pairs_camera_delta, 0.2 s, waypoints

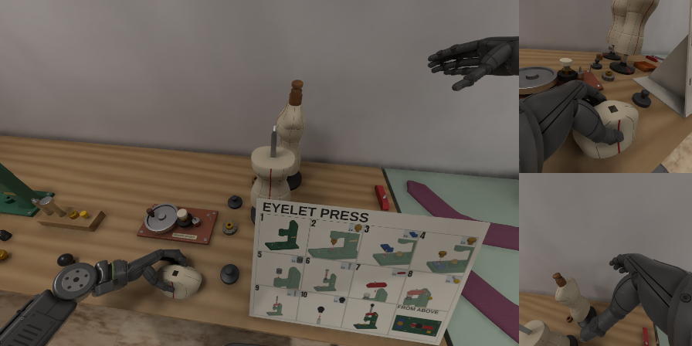R 337 -185 394, -79 28 55, 22 -71 67, 81, tips 13 -22 96, 18 101 97, 4 102 98, -11 102 95, -24 98 78. L -208 258 542, 74 60 31, -29 69 -66, 49, tips 14 -5 105, 18 -64 105, 4 -69 105, -10 -71 102, -23 -67 92. Base. Camera 601, 0 -69 -72

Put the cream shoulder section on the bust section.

R: position x=+0 y=+0 z=+0 thumb thumb_x=+0 thumb_y=+0 thumb_z=+0 index index_x=+0 index_y=+1 index_z=+0 middle middle_x=+0 middle_y=+0 middle_z=+0 ring ring_x=+0 ring_y=+0 ring_z=-1 little little_x=+0 little_y=+1 little_z=-1 | L: position x=+0 y=+0 z=+1 rotation rx=-0.1 ry=+0.0 rz=+0.0 grip=-15 thumb thumb_x=+0 thumb_y=-38 thumb_z=-9 index index_x=-1 index_y=+21 index_z=-6 middle middle_x=+0 middle_y=+11 middle_z=-2 ring ring_x=+0 ring_y=+4 ring_z=+0 little little_x=+1 little_y=+4 little_z=+0 | base forward=+0 left=+0 turn_left=+0.0
